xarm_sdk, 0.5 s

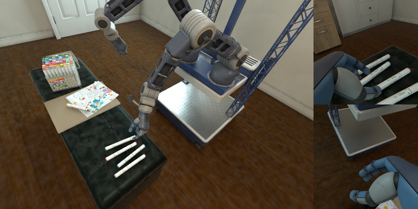R 582 -357 240, -16 -56 -81, -49 76 -43, 31, tips 13 18 105, 20 61 106, 5 61 105, -8 34 56. L 801 85 90, 65 -15 -75, -21 -98 1, 18, tips 13 -18 104, 13 -61 105, 5 -36 62, -9 -33 55. Camera 1004 397 717, -49 -46 -74, -75 65 10
right.set_servo_cartesian([581.9, -357.4, 240.1, -152.0, -23.5, -158.9])
right.set_gripper_position(324)
right.move_thumb(12.6, 17.6, 104.8)
right.move_index(19.8, 61.0, 105.7)
right.move_middle(5.1, 60.9, 105.4)
right.move_ring(-8.3, 33.8, 55.9)
left.set_servo_cartesian([800.6, 84.6, 89.7, 178.9, -41.5, -11.3])
left.set_gripper_position(193)
left.move_thumb(12.5, -17.7, 104.2)
left.move_index(13.1, -60.9, 105.0)
left.move_middle(5.2, -36.4, 62.2)
left.move_ring(-8.7, -33.4, 55.5)

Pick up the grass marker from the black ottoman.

right.set_servo_cartesian([596.4, -349.8, 229.4, -157.0, -17.6, -171.6])
right.move_thumb(12.8, 17.7, 104.9)
right.move_index(19.8, 61.3, 105.9)
right.move_middle(5.1, 61.1, 105.4)
right.move_ring(-8.3, 33.8, 56.0)
left.set_servo_cartesian([809.4, 50.6, 73.7, 180.3, -40.3, -12.1])
left.set_gripper_position(191)
left.move_thumb(12.6, -17.8, 104.3)
left.move_index(12.3, -61.1, 104.7)
left.move_middle(5.1, -36.4, 62.3)
left.move_ring(-8.7, -33.2, 54.9)
